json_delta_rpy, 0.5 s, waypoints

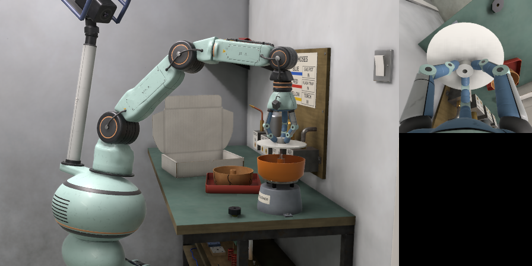R 212 -564 232, 1 0 -100, 5 100 0, 26, tips 0 -22 146, 18 10 146, -18 10 146. Base. Camera -1019 -1563 477, 66 74 -15, 75 -66 0

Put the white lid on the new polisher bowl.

{"arm": {"position": {"x": -2.8, "y": -0.2, "z": -12.0}, "rotation": {"roll": -0.2, "pitch": -0.2, "yaw": 0.0}, "grip": 0.08, "thumb": {"thumb_x": 0.0, "thumb_y": 14.7, "thumb_z": -6.8}, "index": {"index_x": -16.8, "index_y": -9.8, "index_z": -9.8}, "middle": {"middle_x": 17.7, "middle_y": -11.2, "middle_z": -10.0}}, "base": {"forward": -0.4, "left": 1.1, "turn_left": 0.0}}
